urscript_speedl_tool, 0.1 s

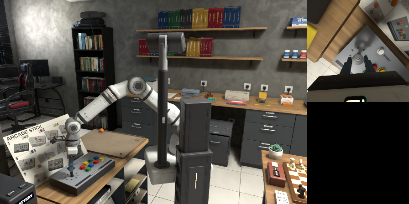R -426 625 1020, -13 99 -5, -37 0 93, 37. Base. Camera 1533, 0 27 96, 100 0 0

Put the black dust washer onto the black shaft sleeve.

speedl(in_tool([-0.010, 0.000, 0.043, 0.00, 0.00, 0.00]), a=5)
rq_move(255)
set_base([0.000, 0.000, 0.00])
